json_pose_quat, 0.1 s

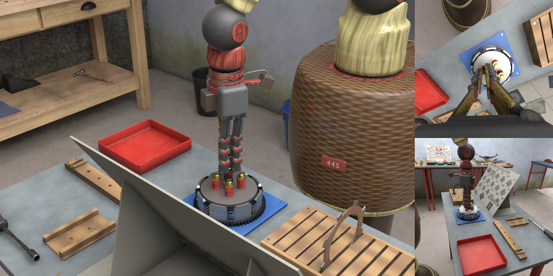R 452 -130 94, 0 0 -100, 59 81 0, 7. Camera 1154 331 620, -71 -51 -49, -57 82 -3
{"arm": {"position": [0.452, -0.130, 0.094], "rotation": [0.000, -0.308, -0.951, -0.001], "gripper": 0.007}}

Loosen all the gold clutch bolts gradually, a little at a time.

{"arm": {"position": [0.451, -0.131, 0.092], "rotation": [0.000, -0.307, -0.952, -0.001], "gripper": 0.000}}
